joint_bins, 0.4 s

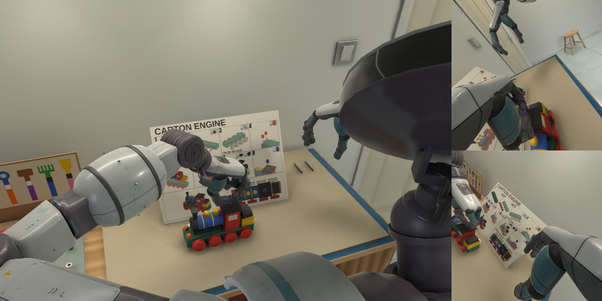R joints 102 68 -64 123 74 -69 34, 656 -238 254, -2 6 -100, 92 39 0, 76, tips 22 10 153, 34 106 155, 9 106 155. L joints 100 51 -76 115 89 -54 -15, 643 52 138, 2 -7 -100, -27 96 -8, 1, tips 24 -41 133, 27 -70 135, 9 -55 79. Torso joints 419. Base. Camera -66 326 822, 78 -28 -56, -33 -94 2

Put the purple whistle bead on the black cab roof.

128 128 128 128 128 128 128 164 128 128 128 128 128 128 128 128 128 127 128 128 128 127 130 127 1 128 128 128 128 128 128 128 128 128 128 128 128 128
